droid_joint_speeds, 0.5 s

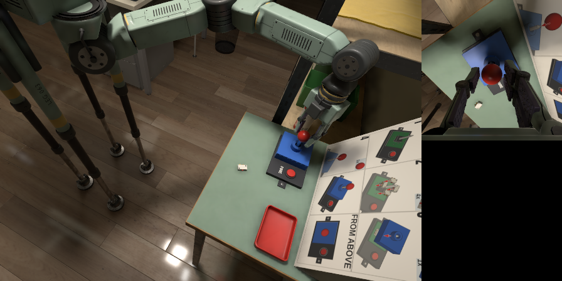R joints -49 104 94 67 75 92 -81, 834 166 113, 0 -1 -100, 90 -44 1, 42. Torso joints 589. Base. Camera 757 -349 617, -23 55 -80, 87 49 8

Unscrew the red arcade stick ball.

[0.00, -0.08, -0.11, -0.01, 0.11, 0.08, 2.21, 0.65, 0.000, 0.000, 0.000, 0.000]
